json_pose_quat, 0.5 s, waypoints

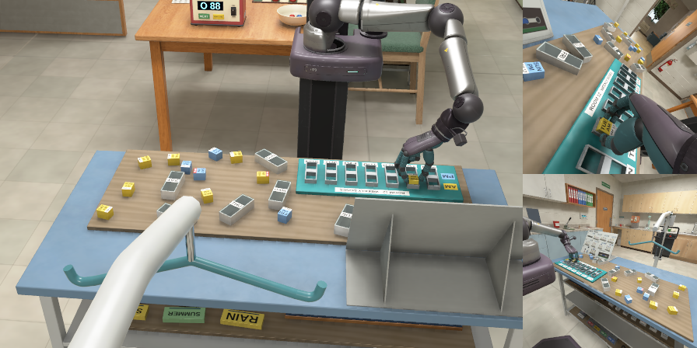R 474 266 52, 1 0 -100, 1 -100 0, 25, tips 15 27 124, 24 67 125, 6 67 125, -10 42 56, -22 41 51. Base. Camera 1992 24 1037, -83 -10 -55, -11 99 0
{"arm": {"position": [0.474, 0.266, 0.052], "rotation": [0.000, 1.000, 0.003, 0.006], "gripper": 0.025, "thumb": [0.015, 0.027, 0.124], "index": [0.024, 0.067, 0.125], "middle": [0.006, 0.067, 0.125], "ring": [-0.010, 0.042, 0.056], "little": [-0.022, 0.041, 0.051]}, "base": [0.000, 0.000, 0.000]}

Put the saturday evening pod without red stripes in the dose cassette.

{"arm": {"position": [0.488, 0.268, 0.090], "rotation": [0.000, 0.999, 0.049, 0.006], "gripper": 0.038, "thumb": [0.015, 0.019, 0.124], "index": [0.024, 0.073, 0.125], "middle": [0.006, 0.074, 0.125], "ring": [-0.010, 0.040, 0.064], "little": [-0.021, 0.040, 0.058]}}
